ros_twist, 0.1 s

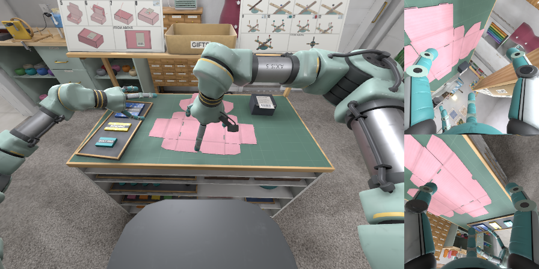R 474 -3 194, 29 10 -95, -28 96 2, 136, tips 0 -77 148, 66 38 148, -66 38 148. L 646 252 184, 65 -59 -48, 76 57 32, 136, tips 0 77 148, 65 -38 148, -65 -38 148. Base. Head 0 46. Camera 106 2 544, 69 0 -72, 0 -100 0

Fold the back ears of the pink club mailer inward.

right_twist: {linear: {x: 0.202, y: -0.086, z: -0.029}, angular: {x: 0.15, y: -0.79, z: 0.70}}
right_gripper: {position: 0.131}
right_thumb: {thumb_x: 0.000, thumb_y: 0.015, thumb_z: -0.002}
right_index: {index_x: -0.009, index_y: -0.007, index_z: -0.002}
right_middle: {middle_x: 0.009, middle_y: -0.006, middle_z: -0.002}
left_twist: {linear: {x: 0.080, y: -0.058, z: -0.053}, angular: {x: 0.00, y: 0.00, z: 0.00}}
left_gripper: {position: 0.128}
left_thumb: {thumb_x: 0.000, thumb_y: -0.054, thumb_z: 0.016}
left_index: {index_x: -0.072, index_y: 0.045, index_z: 0.022}
left_middle: {middle_x: 0.072, middle_y: 0.044, middle_z: 0.022}
cmd_vel: {linear: {x: 0.000, y: 0.000}, angular: {z: 0.00}}
head: {pan: 0.00, tilt: 0.00}
